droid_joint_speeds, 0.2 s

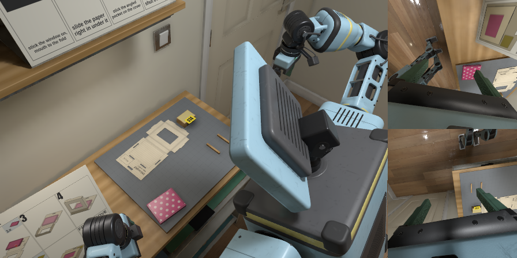R joints 16 115 46 121 -50 103 -131, 322 -340 332, 0 0 -100, 0 100 0, 110. L joints 75 76 -35 123 104 -98 108, 377 336 145, -4 -28 -96, 88 -46 10, 110. Torso joints 414. Base. Camera 90 478 990, 38 -52 -76, -79 -61 3

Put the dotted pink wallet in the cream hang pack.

[0.01, 0.01, 0.01, -0.01, 0.01, 0.01, 0.00, 0.00, 0.76, -0.45, -0.84, -0.01, -0.16, -0.04, 0.73, 0.00, -0.004, 0.000, 0.000, 0.00]
